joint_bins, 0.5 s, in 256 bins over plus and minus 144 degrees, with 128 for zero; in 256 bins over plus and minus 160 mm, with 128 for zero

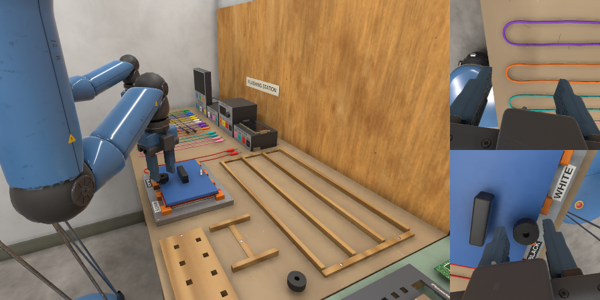R joints -24 -11 121 0 -110 117, 333 -101 65, 0 0 -100, -100 5 0, 42. L joints 12 24 79 0 -103 38, 570 317 77, 0 0 -100, 76 -65 0, 76. Torso joints 688. Base. Camera -53 -600 405, 73 54 -42, 59 -81 -2

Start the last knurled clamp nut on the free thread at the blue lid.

149 124 134 128 126 97 131 128 128 128 128 128 128 207 128 128 128 128
